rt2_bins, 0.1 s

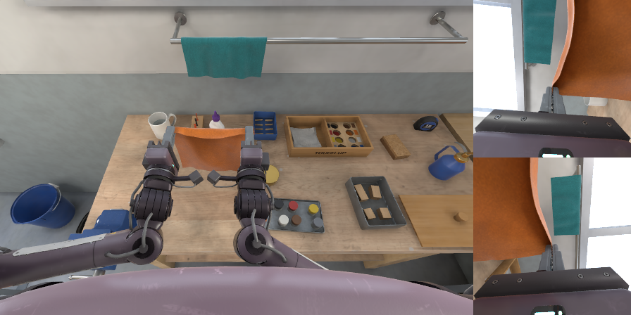R 502 -33 300, 100 0 0, 0 0 100, 2. L 501 177 301, 100 -1 0, 0 0 -100, 2. Base. Head 0 56. Camera 125 1 739, 56 0 -83, 0 -100 0

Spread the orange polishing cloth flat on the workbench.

0 130 129 128 128 132 128 254 130 129 128 128 132 128 254 128 128 128 128 128
